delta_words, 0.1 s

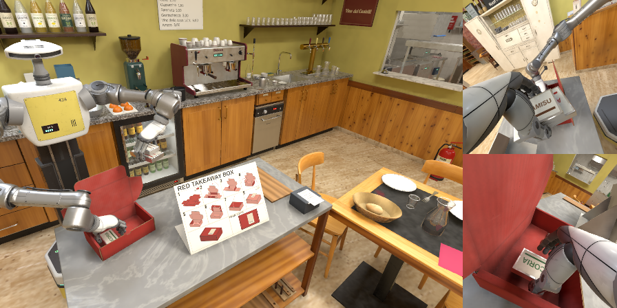R -504 880 833, -15 98 14, 68 0 73, 69, tips 12 8 134, 24 94 135, 6 93 135, -11 94 131. L -359 571 1023, -18 98 10, 49 0 87, 68, tips 12 -8 134, 26 -92 136, 7 -92 135, -10 -92 131. Base. Camera 1723, 1 49 87, 100 -3 0

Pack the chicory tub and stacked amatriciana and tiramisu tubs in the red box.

R left 1 up 56 near 4 cw 1 open 1t500500500r500500500 L up 1 tipaway 0 close 15t495481499i500509499m499506499r500502500 B500500500
